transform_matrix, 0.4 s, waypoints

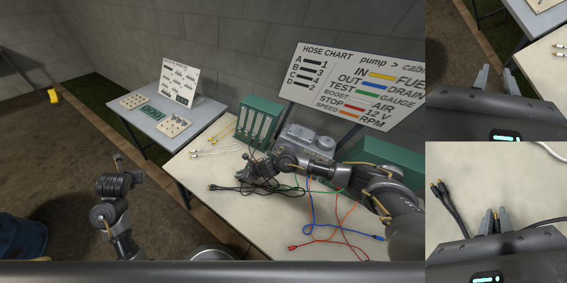R 513 -137 17, 28 50 -82, 87 -49 0, 15. L 452 343 140, 62 18 -77, 18 -98 -8, 31. Base. Head 0 48. Camera 129 0 718, 67 0 -74, 0 -100 0
right matrix: 0.397 0.874 0.278 0.513 0.717 -0.485 0.501 -0.137 0.573 0.000 -0.820 0.017; gripper: 0.015
left matrix: 0.768 0.180 0.615 0.452 0.088 -0.980 0.176 0.343 0.635 -0.081 -0.769 0.140; gripper: 0.031
base: 0.000 0.000 0.000
head: 0.001 0.838

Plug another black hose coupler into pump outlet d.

right matrix: 0.399 0.873 0.279 0.514 0.716 -0.487 0.500 -0.136 0.573 0.001 -0.820 0.018; gripper: 0.001
base: 0.000 0.000 0.001
